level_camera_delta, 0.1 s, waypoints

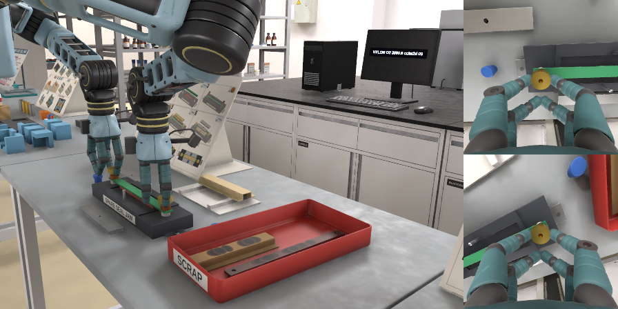R -148 313 811, -1 100 0, 23 0 -97, 22, tips 18 -19 131, 19 19 131, -19 6 126, -19 -5 127. L -297 313 996, 0 100 0, 58 0 -81, 22, tips 19 19 131, 19 -19 131, -19 -5 127, -19 6 127. Base. Camera 1232, 0 27 96, 100 0 0

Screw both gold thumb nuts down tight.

R505500517500611499484t500517493i500475489m500491496r500508496 L498499518501611500485t500482493i500524489m500510495r500491496 B501500500
